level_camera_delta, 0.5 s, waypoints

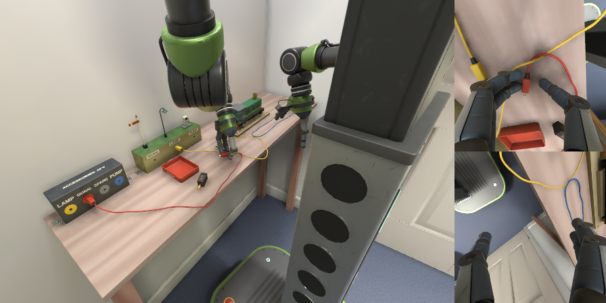R 209 380 703, -7 94 32, -39 -32 86, 126, tips 0 -75 146, 12 74 147, -12 74 147. L -22 446 668, -4 100 -1, 45 0 -89, 26, tips 0 23 145, 12 -21 146, -12 -21 146. Base. Camera 464, -3 55 83, 100 5 0

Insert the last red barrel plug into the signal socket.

R500500500500500500500i500500500m500500500 L500501501499499500493t500495500i500504500m500505500 B500500500
